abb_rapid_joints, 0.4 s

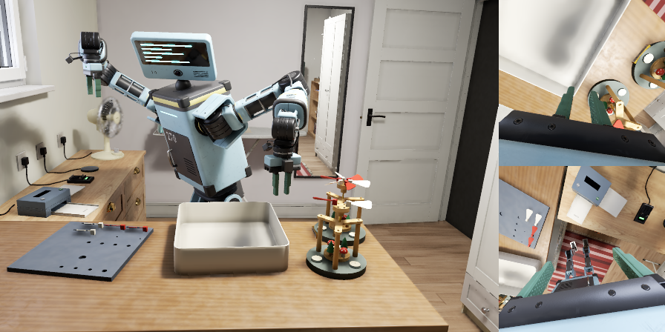R joints 138 28 -78 89 -60 115 -109, 412 -132 490, 0 0 -100, 0 -100 0, 110. L joints 70 145 -82 110 115 -67 39, 44 667 236, 0 1 -100, -98 22 1, 29. Torso joints 474. Base. Camera 870 1632 666, -56 -78 -27, -82 58 3
T_ROB_R: MoveAbsJ [138.5,27.9,-78.3,89.4,-60.2,114.5,-109.1], vmax, fine, tool0;
T_ROB_R: g_MoveTo 110.0;
T_ROB_L: MoveAbsJ [69.7,145.3,-82.3,109.9,114.8,-66.5,38.9], vmax, fine, tool0;
T_ROB_L: g_MoveTo 28.8;
Set_torso [473.5];
Set_base [0.0,0.0,0.0];

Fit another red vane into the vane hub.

T_ROB_L: MoveAbsJ [67.9,141.3,-76.0,126.9,108.0,-62.9,36.1], vmax, fine, tool0;
Set_base [-0.2,0.1,0.0];
